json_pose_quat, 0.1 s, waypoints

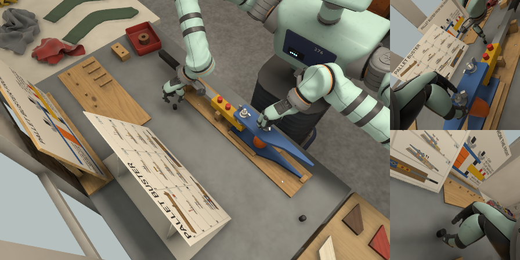R 555 -254 901, 0 0 -100, 70 -71 0, 16, tips 13 20 104, 13 60 106, 5 36 62. L 463 69 990, 0 0 -100, -89 45 0, 22, tips 13 -16 104, 13 -63 105, 6 -36 62. Base. Camera 898 191 1669, -35 -35 -87, -69 73 -1
{"right": {"position": [0.555, -0.254, 0.901], "rotation": [0.002, -0.925, -0.379, 0.001], "gripper": 0.016, "thumb": [0.013, 0.020, 0.104], "index": [0.013, 0.060, 0.106], "middle": [0.005, 0.036, 0.062]}, "left": {"position": [0.463, 0.069, 0.990], "rotation": [0.002, 0.523, -0.853, -0.001], "gripper": 0.022, "thumb": [0.013, -0.016, 0.104], "index": [0.013, -0.063, 0.105], "middle": [0.006, -0.036, 0.062]}, "base": [0.000, 0.000, 0.000]}

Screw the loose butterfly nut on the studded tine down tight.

{"right": {"gripper": 0.015, "index": [0.013, 0.059, 0.106], "middle": [0.005, 0.037, 0.061]}, "left": {"position": [0.462, 0.069, 1.004], "gripper": 0.027, "thumb": [0.013, -0.012, 0.104], "index": [0.013, -0.067, 0.105], "middle": [0.006, -0.036, 0.061]}}
